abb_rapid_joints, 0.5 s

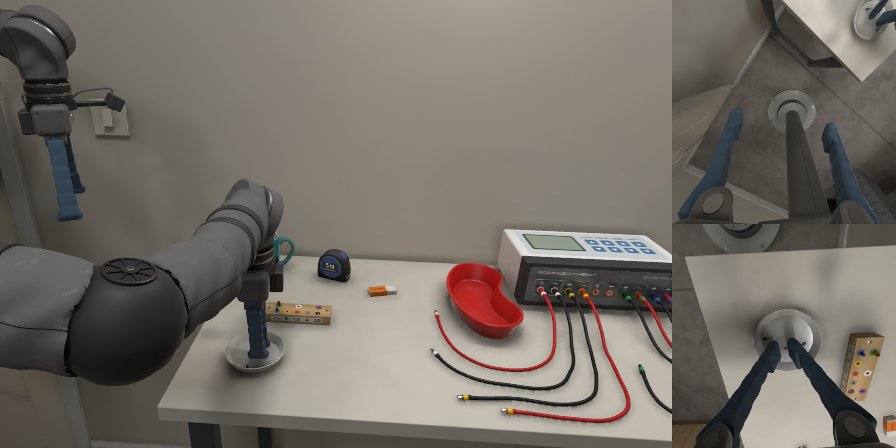R joints 70 45 -79 87 109 -104 -64, 576 -282 846, 0 0 -100, 67 74 0, 12. L joints 110 21 -94 110 -105 105 -146, 416 11 1074, 0 0 -100, -35 -94 0, 124. Camera 201 -815 1347, 67 64 -39, 70 -72 2
T_ROB_R: MoveAbsJ [70.2,44.7,-79.2,86.8,108.9,-104.1,-63.7], vmax, fine, tool0;
T_ROB_R: g_MoveTo 12.0;
T_ROB_L: MoveAbsJ [109.6,20.8,-93.9,109.8,-104.8,105.0,-145.8], vmax, fine, tool0;
T_ROB_L: g_MoveTo 124.0;

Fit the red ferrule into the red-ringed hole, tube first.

T_ROB_R: MoveAbsJ [67.5,44.3,-75.3,87.0,108.2,-106.7,-98.9], vmax, fine, tool0;
